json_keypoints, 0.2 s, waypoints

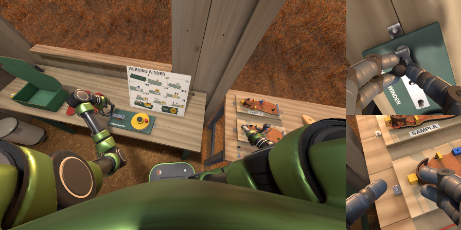R 321 -477 942, 65 -41 -64, -53 -85 0, 37, tips 0 -28 146, 12 26 147, -12 27 146. L 517 397 887, 0 5 -100, 72 -69 -3, 5, tips 0 10 145, 12 -13 146, -12 -11 146. Base. Head -4 62. Camera 97 -4 1584, 47 -3 -88, -7 -100 0
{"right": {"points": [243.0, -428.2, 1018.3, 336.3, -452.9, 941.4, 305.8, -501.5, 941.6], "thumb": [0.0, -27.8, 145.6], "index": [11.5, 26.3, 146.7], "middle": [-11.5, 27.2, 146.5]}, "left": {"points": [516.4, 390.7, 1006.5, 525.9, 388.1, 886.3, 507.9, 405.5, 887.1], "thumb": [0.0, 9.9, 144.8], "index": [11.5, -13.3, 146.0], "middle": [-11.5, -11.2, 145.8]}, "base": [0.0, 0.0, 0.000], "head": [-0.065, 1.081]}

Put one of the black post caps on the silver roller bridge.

{"right": {"points": [243.0, -428.3, 1018.3, 336.3, -452.9, 941.4, 305.8, -501.8, 941.5], "index": [11.5, 26.8, 146.2], "middle": [-11.5, 27.3, 146.4]}, "left": {"points": [519.3, 388.9, 1000.8, 525.7, 387.1, 880.6, 511.3, 400.9, 881.3], "thumb": [0.0, 3.3, 142.1], "index": [11.5, -7.7, 144.2], "middle": [-11.5, -5.7, 143.5]}}
